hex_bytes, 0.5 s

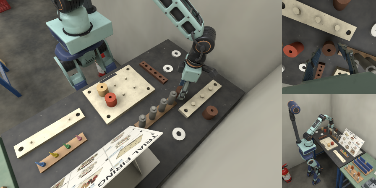R 213 578 402, 0 100 0, -24 0 -97, 72. Base. Camera 628, 2 84 54, 100 -3 0

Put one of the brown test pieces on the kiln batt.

8007FE807800800800C74800800800
